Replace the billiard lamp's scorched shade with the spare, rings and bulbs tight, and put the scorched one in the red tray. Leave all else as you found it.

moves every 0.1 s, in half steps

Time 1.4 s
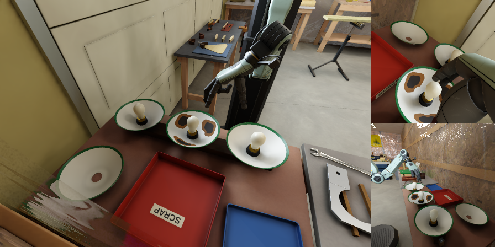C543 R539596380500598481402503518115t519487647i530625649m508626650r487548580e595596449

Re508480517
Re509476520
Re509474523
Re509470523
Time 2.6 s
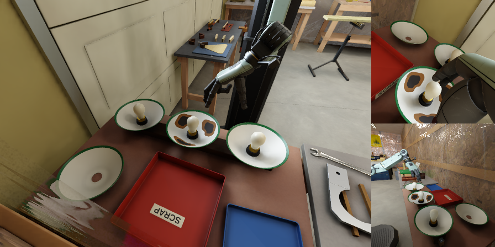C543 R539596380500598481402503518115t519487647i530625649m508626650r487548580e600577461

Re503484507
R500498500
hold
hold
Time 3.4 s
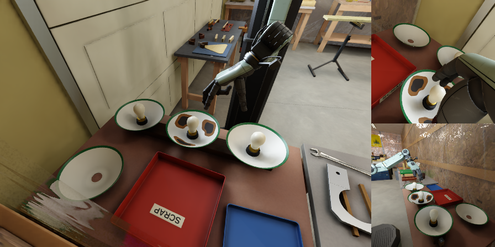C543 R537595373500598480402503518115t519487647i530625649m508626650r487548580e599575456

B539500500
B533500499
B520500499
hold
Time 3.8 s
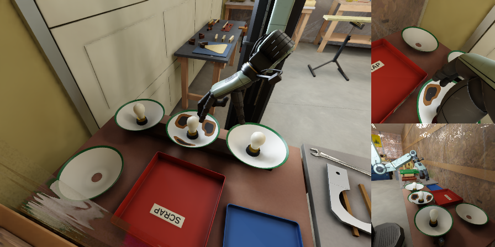C543 R532597359500598482402503518115t519487647i530625649m508626650r487548580e594575443

hold
hold
hold
hold
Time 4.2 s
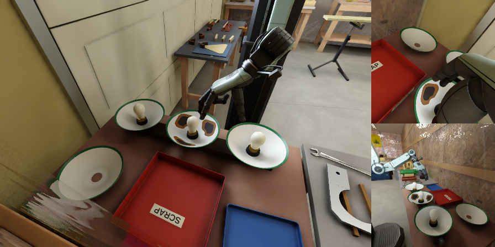C543 R532596361500598481402503518115t519487647i530625649m508626650r487548580e594575443

hold
hold
hold
hold
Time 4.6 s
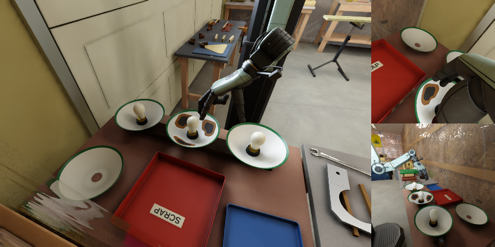C543 R532596361500598481402503518115t519487647i530625649m508626650r487548580e594575443

hold
R495506504498506503500t500503501i500494501m500497500
R490510515493512507500t500506501i500491501m500493500
R481516530487522513500t500509501i500489500m500490500
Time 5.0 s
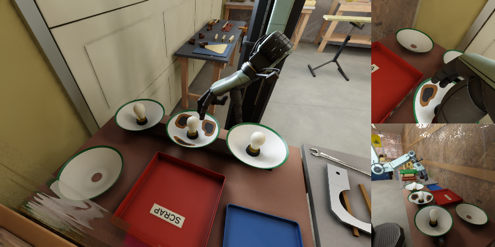C543 R530597363495597477403500524108t520492649i530617650m508621650r487548580e595575445

R471522545484534518500t500510500i500490500m500490500
R457534560486544517500t500510500i500490500m500490500
R445542567494550510500t500511500i500490500m500489500
R440542568506552494500t500511500i500496500m500489500
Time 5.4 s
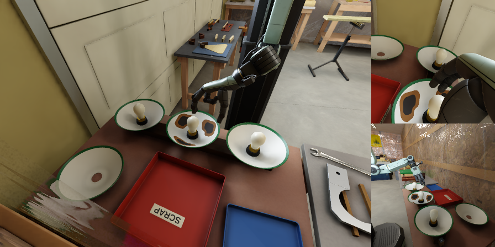C543 R520605377478594476417495556082t520505649i530604650m508607650r487548580e597576452

R438540563518550479500t500505500i500496500m500495500
R443532552527540470500t500504500m500497500
R455524537526530467500t500508500i500495500m500496500r500500498
R470514524520522472500t499500500i501500500m500499500r500500499
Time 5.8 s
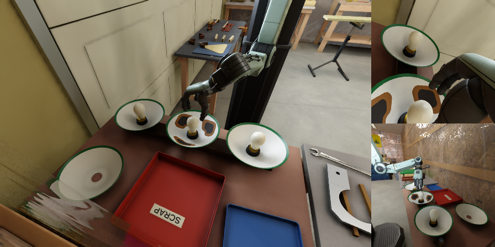C543 R509612388495600496436500576069t520513649i530601650m508601650r487548579e586573440

R483506515512512481500t500504500i500498500m500497500
R495502508505504492500t500497500i500501500m500501500r500500501
hold
hold
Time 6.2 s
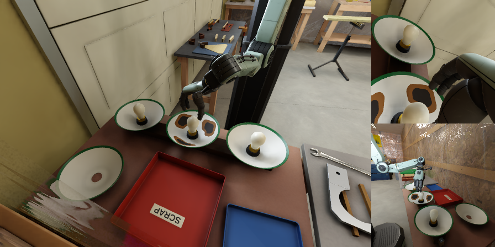C543 R508613390500600500438500579071t519511649i530601650m508602650r487548580e581571436

Rt500499500
R498500499500502500500
R498506499500506500500
R500516500500510500500t500502500i500499500m500498500
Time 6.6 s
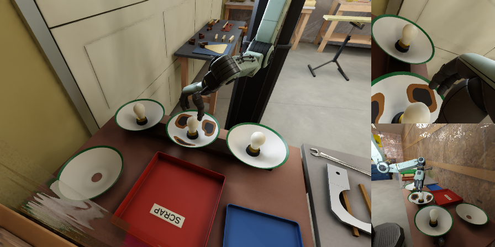C543 R508614390500600500441500581072t519511649i530601650m508602650r487548580e581571435

R502530501500516500500t500505500i500496500m500495500
R503540499500522500500i500495500
R501546498500526500500t500504500i500495500m500495500
R500544500502524501500t500504500i500495500m500495500
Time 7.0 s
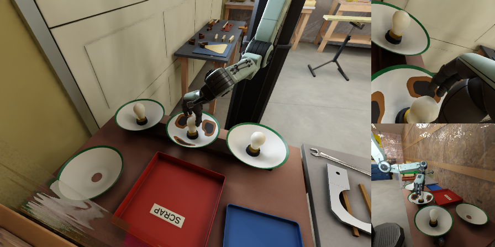C543 R508623390500600500456500590061t519515649i530596650m508596650r487548580e579569432

R500532500500518500500t500504500i500495500m500495500
R501520498500512500500t500504500i500495500m500495500
R500508500499506502500t500504500i500495500m500495500
Rt500499500i500494500m500495500
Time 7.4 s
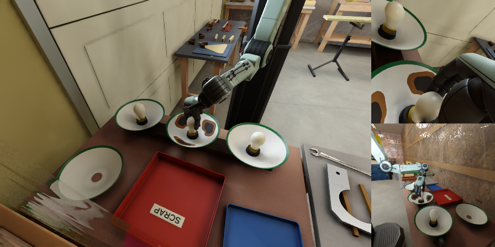C543 R508627389500600500463500593052t519518649i530589650m508590650r487548580e577568430

Ri500494500m500495500
Rt500501500i500499500m500499500
Rt501511499i500497499m500497499r500500498
Rt501521497i499493498m500493498r500500496
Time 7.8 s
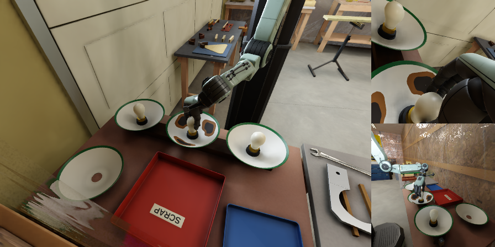C543 R508627390500600500462500593050t520518649i531587650m508588650r487548579e577568430

Rt502527495i499489498m500489497
R500500500r500500496
R500500500500496500500t502526495i499487497m500487496r500500497
R500500500500488500500r500500497
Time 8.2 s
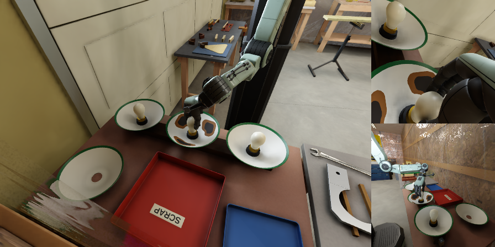C543 R508627389500600500460500592048t520520649i531587650m508587650r487548574e577568431

R500500500500480500500r500501497
R500498500500474500500t500526495r500501497
R498498499500458500500
R498500499500438500500t498526495m500489497r500501497
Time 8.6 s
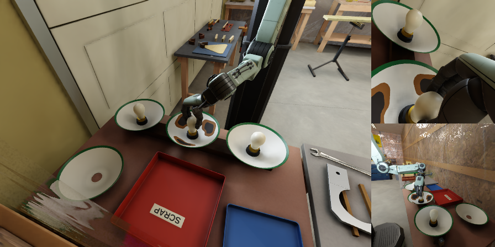C543 R508627389500600500437500578047t521520649i531587650m508587650r487549571e581571435

R500498500500424500500
R500498500499418502500
R502500501499420502500r500502498
R502500501500424500500
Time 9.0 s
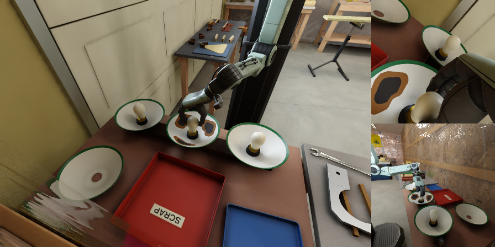C543 R508627389500600500404500528048t520520649i531586650m508587650r487551568e592576450

R502500501500428500500
R502500504497432501500
R502500504497438501500
R502500504500442500500
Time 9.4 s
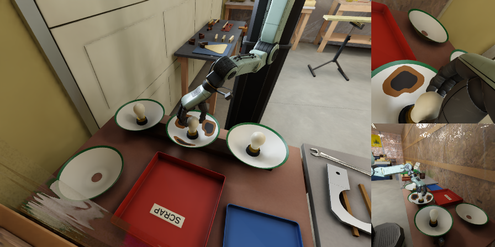C543 R508627389500600500403500478048t520520649i531587650m508587650r487552567e598577459

R502500504500446500500
R502500504498448499500
R502500504498448499500
R501500506498450499500
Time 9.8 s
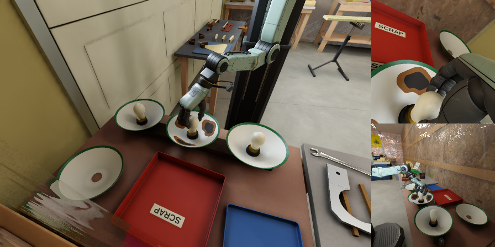C543 R508626389500600500420500441047t520521649i531587650m508588650r487552567e599577461

R501500506498450499500
R501500503499446497500
R500500504501444498500
R500500504501442498500
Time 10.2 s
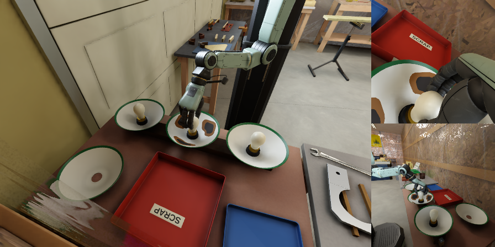C543 R508626389499600500451500413047t520521649i531588650m508588650r487552567e595577460

R500500504499436497500
R500500504499432497500
R500500504499426497500
R500500504499422497500m499486496
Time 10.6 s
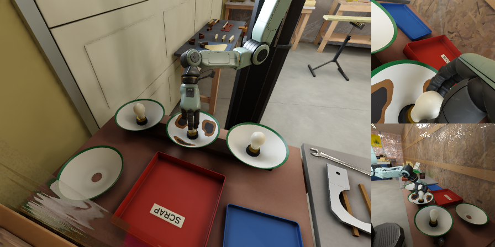C543 R508626389499600500503500400047t520521649i531588650m508588650r487552567e584575455

R500500504502418497500
R498500506502414497500
R497500505502412497500
R497500505502412497500
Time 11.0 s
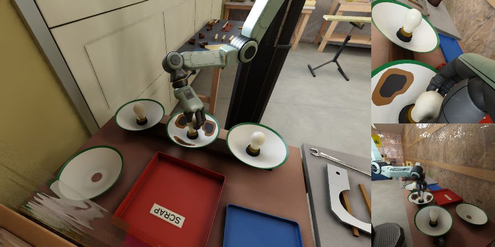C543 R509626389499600500563500422047t520521649i531588650m508588650r487552567e566569447

R497500505501418498500t500512498i499493499m500493498
R497500505501428498500t501500500i500499500m500499500
R498498503504450498500t500499500i500501500m500501500
R498498503504476498500t500499500
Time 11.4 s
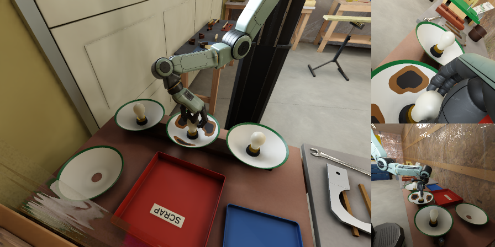C543 R508626389500600499591500459051t520520649i531590650m508591650r487552567e554561438

Rt500499500
Rt500498500i500499500m500500499
Rt500495500i500503500m500504500r500500501
Rt499495500i500507500m500507500r500498506
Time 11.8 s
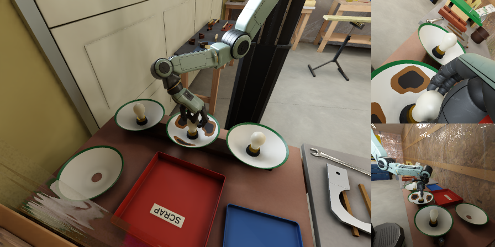C543 R508626390500600500591500460057t520517649i531593650m508594650r487552568e553560438

Ri499507500m501507500
Rt500499500i499503500m501503500r500499506
R503500499500508500500m500499500r500499506
R501500498500534500500i500499500r500499506
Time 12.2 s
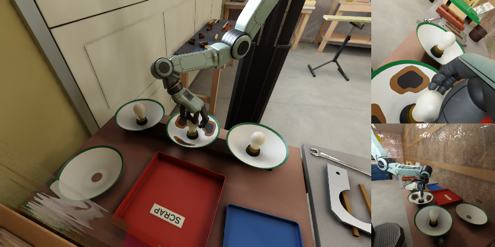C543 R508626389500600500589500454063t520515649i530597650m508598650r487549576e554561438

R500500500500560500500
R501500503500578500500
R502500501500590500500
R502500501500592500500
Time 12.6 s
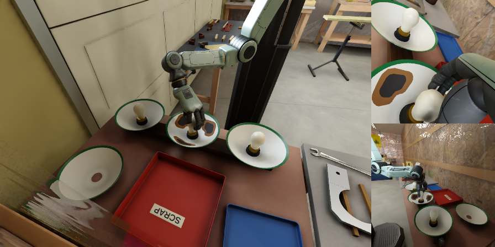C543 R508626390501600501546501411063t520515649i531597650m508597650r487549579e565569447

R503500499499590502500
R502502501499588502500
R502502501499582502500
R500500500499576502500
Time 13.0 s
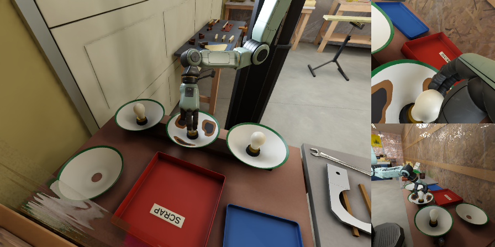C543 R508626390501600500483501401062t520515649i531597650m508597650r487549579e584575455

R500500500499570502500
R500500500499566502500
R501500498502562501500
R503500499502558501500
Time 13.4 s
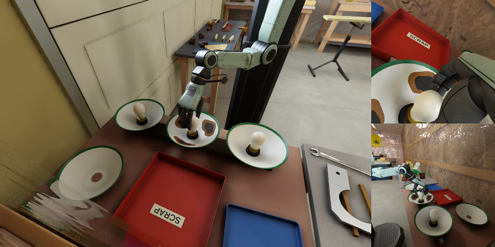C543 R508626390501600500438501421062t520515649i531597650m508597650r487549579e595577459

R502502501501556503500
R500500500499554502500
R500500500500554500500
R498500499502554501500
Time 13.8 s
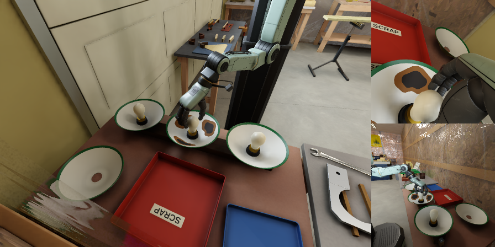C543 R508626390501600500411501454062t520515649i531597650m508597650r487549579e599577461

R501500498502554501500
R501500498500556500500
R501500498500560500500
R500500500500562500500
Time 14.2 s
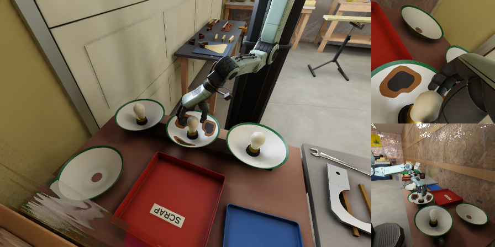C543 R508626390500600500400500497062t520515649i531597650m508597650r487549579e598577458

R500500500500566500500
R499500497503572499500
R499500497503576499500
R499502497501580498500
